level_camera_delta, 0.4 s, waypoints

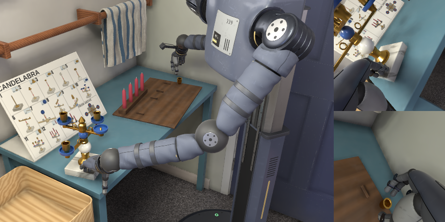R 67 780 1826, 0 100 -1, -16 1 99, 40, tips 15 19 124, 24 74 125, 6 74 126, -10 40 66, -21 39 59. L -219 850 998, -17 98 10, 49 17 -85, 96, tips 15 12 123, 21 -106 124, 4 -106 125, -13 -107 122, -28 -104 102. Base. Camera 882, 1 49 87, 100 -3 0

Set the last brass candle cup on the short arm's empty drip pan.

R526533529500509500501t500500500i500500500m500500500r500500500l500500500 L501503499499500499499t500500500i500501500m500503501 B500500500
